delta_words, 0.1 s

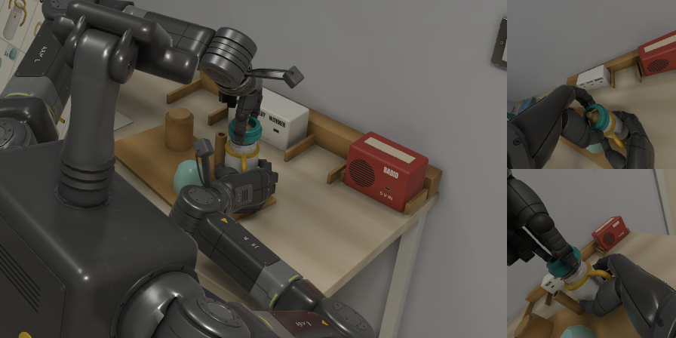R 42 881 1258, -13 31 94, 99 0 14, 51, tips 15 13 124, 21 79 125, 4 80 125, -12 80 121, -27 75 109. L 42 793 1258, 0 100 5, -21 5 -98, 51, tips 15 -13 124, 24 -80 126, 6 -79 126, -10 -42 56, -22 -41 51. Base. Camera 957, 4 57 82, 100 -7 0

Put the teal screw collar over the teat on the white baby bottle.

R near 1 close 15t500529494i499485498m501488497r501496500l500500500 L left 2 down 5 near 5 tipaway 7 tipright 2 close 15t502470494i498516498m500515496r500500500l501501500 B500500500
